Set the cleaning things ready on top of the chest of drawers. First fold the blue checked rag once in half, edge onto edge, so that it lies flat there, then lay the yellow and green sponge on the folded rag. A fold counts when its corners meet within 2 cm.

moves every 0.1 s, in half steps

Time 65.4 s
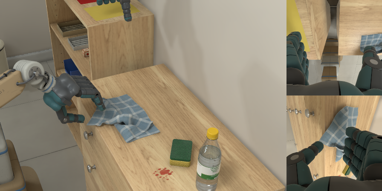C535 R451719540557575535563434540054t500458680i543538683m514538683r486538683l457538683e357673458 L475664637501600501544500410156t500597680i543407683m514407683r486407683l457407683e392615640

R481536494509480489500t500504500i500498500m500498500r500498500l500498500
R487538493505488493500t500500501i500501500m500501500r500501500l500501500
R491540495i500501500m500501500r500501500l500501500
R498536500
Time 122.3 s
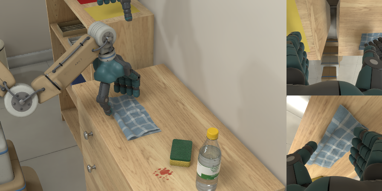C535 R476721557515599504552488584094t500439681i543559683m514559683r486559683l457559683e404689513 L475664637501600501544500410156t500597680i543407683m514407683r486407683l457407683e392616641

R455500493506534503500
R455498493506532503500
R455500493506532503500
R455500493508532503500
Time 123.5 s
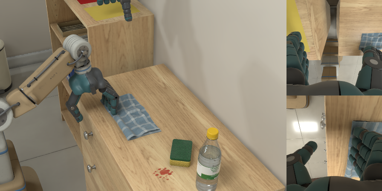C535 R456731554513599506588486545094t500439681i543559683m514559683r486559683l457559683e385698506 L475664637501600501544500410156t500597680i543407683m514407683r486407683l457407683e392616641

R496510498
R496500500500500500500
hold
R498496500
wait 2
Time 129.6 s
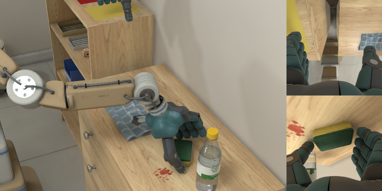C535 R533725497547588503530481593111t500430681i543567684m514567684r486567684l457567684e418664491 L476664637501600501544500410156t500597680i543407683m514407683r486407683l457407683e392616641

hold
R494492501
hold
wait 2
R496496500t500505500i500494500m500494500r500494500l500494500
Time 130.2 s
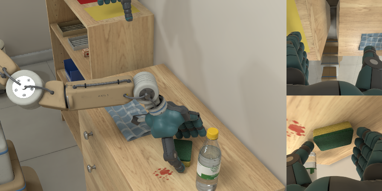C535 R533725497547588503530481593111t500430681i543567684m514567684r486567684l457567684e418664490 L476664637501600501544500410156t500597680i543407683m514407683r486407683l457407683e392616641

R496496502t500510500i500489500m500489500r500489500l500489500
R496496502t500511500i500488500m500488500r500488500l500488500
Rt500511500i500488500m500488500r500488500l500488500
R496498500t500511500i500488500m500488500r500488500l500488500
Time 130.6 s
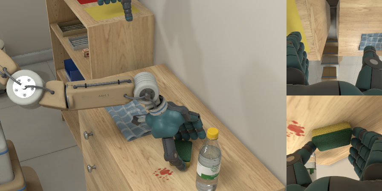C535 R533725497547588503530481593090t500439681i543555684m514555684r486555684l457555684e418664491 L476664637501600501544500410156t500597680i543407683m514407683r486407683l457407683e392616641

R494500501t500511500i500495500m500495500r500495500l500495500
Rt500510500i500495500m500495500r500495500l500495500
Rt500504500
Rt500505500
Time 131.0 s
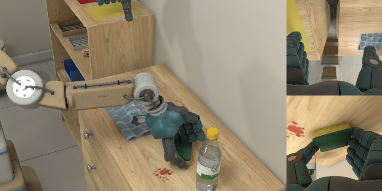C535 R533726497547588503530480593076t500446681i543548684m514548684r486548684l457548684e418664491 L476664637501600501544500410156t500597680i543407683m514407683r486407683l457407683e392616641

Rt500501500i500499500m500499500r500499500l500499500
R496496500t500504500i500499500m500499500r500499500l500499500
Rt500506500i500498500m500498500r500498500l500498500
hold
Ri500497500m500497500r500497500l500497500
Rt500505499
Rt500505499
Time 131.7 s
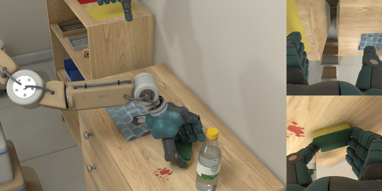C535 R533726497547588503530480593073t500449681i543548684m514548684r486547684l457547684e418664491 L476664637501600501544500410156t500597680i543407683m514407683r486407683l457407683e392616641

R496488500t500505499i500497499m500497499r500497499l500497499
R496478500t500505499i500496499m500496499r500496499l500496499
R496468500
R496460500t500505500i500497500m500497500r500497500l500497500 L482496500
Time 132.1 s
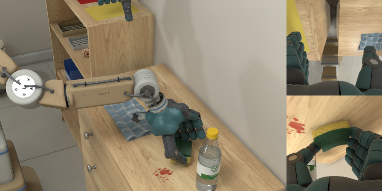C535 R533723497547588503530481593069t500451680i543546683m514546683r486546683l457546683e418663490 L476664637501600501544500410156t500597680i543407683m514407683r486407683l457407683e392616641

R494456501t500503500
R494460501
R496474500t500502500
Rt500501500i500499500m500499500r500499500l500499500
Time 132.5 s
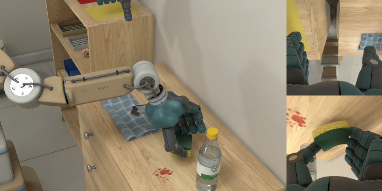C535 R533716497547588503530481593068t500451680i543545683m514545683r486545683l457545683e418661487 L475663637501600501544500410156t500597680i543407683m514407683r486407683l457407683e392617641

hold
L486498502
R494492503t500501500
R483482514500496500500
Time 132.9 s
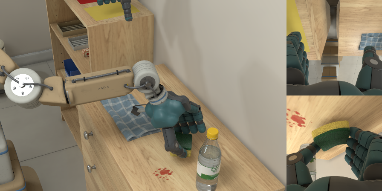C535 R533716498547588503530481593069t500450680i543545683m514545683r486545683l457545683e418661488 L475664637501600501544500410156t500597680i543407683m514407683r486407683l457407683e392617641

R469470530500492500500
R453464550502488500500
R443464565502484500500
R438472571500476500500
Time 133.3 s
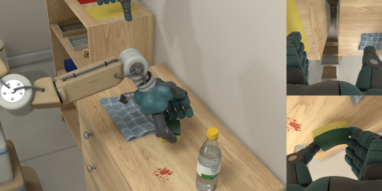C535 R523709510547588509519480596069t500449680i543545683m514545683r486545683l457545683e413663482 L475664637501600501544500410156t500597680i543407683m514407683r486407683l457407683e392617641

R436484574500470500500
R434492578502468502500
R433494582502470502500
R429494584500472500500
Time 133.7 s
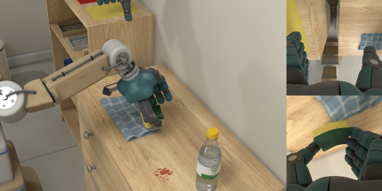C535 R509708527544588519497481598069t500449680i543545683m514545683r486545683l457545683e407667479 L475664637501600501544500410156t500597680i543407683m514407683r486407683l457407683e392617641

R429496584500472500500
R431496582502470502500
R433502580502470502500
R443516567500474502500
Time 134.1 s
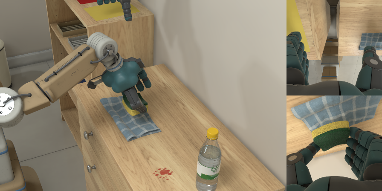C535 R495709545539588528476481595069t500449680i543545683m514545683r486545683l457545683e403673481 L475664637501600501544500410156t500597680i543407683m514407683r486407683l457407683e392617641

R457532551500482502500
R472546533
R484550520502496500500
R491542509
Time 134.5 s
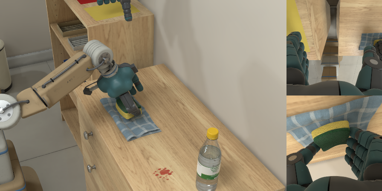C535 R490719551537588530470480593069t500449680i543545683m514545683r486545683l457545683e398682488 L475664637501600501544500410156t500597680i543407683m514407683r486407683l457407683e392617641

R494530503500500500500
R496512500
R496500500
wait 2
R498496500
Rt500501500i500499500m500499500r500499500l500499500
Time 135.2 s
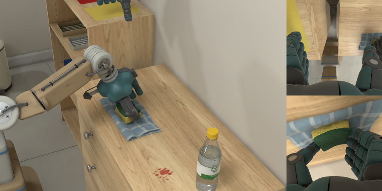C535 R490723551537588530470480593069t500449680i543545683m514545683r486545683l457545683e396685489 L475664637501600501544500410156t500597680i543407683m514407683r486407683l457407683e392617641

R498498500t500496501i500506501m500506501r500506501l500506501
R496500500t500486501i500517501m500517501r500517501l500517501
R496500500t500480500i500523500m500523500r500523500l500523500
Rt500481499i500519499m500520499r500519499l500519499
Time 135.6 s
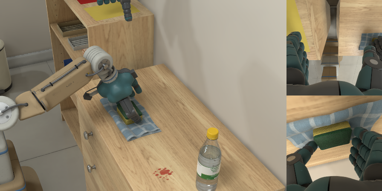C535 R490723551537588530470480593100t500437681i543563684m514563684r486563684l457563684e396685489 L475664637501600501544500410156t500597680i543407683m514407683r486407683l457407683e392617641

Ri500511499m500512499r500511499l500511499
R498492502t500493499m500505499
R496476500m500501500
R494454501
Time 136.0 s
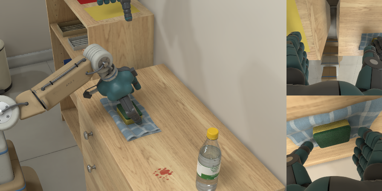C535 R490720551537588530470480593116t500428680i543569683m514569683r486569683l457569683e396684489 L475664637501600501544500410156t500597680i543407683m514407683r486407683l457407683e392617641

R486434498
R473420495
R453422493
R437432491
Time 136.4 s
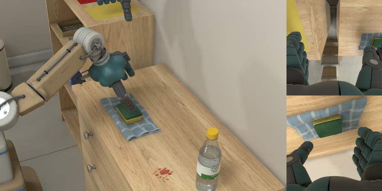C535 R484707550537588530470481594116t500428680i543570684m514570684r486570684l457570684e399676481 L475664637501600501544500410156t500597680i543407683m514407683r486407683l457407683e392617641

R432440488
R434446487
R443456490
R451464493
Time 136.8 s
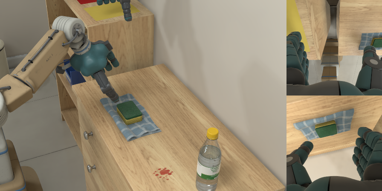C535 R470695548537588530471481594116t500428680i543570684m514570684r486570684l457570684e397664467 L475664637501600501544500410156t500597680i543407683m514407683r486407683l457407683e392617641

R463472494
R473478497
R484488498
R494494499
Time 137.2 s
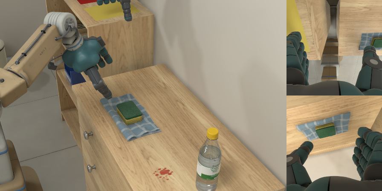C535 R465691547537588530471481594116t500428680i543570684m514570684r486570684l457570684e396656462 L475664637501600501544500410156t500597680i543407683m514407683r486407683l457407683e392617641

hold
hold
L488498501
hold
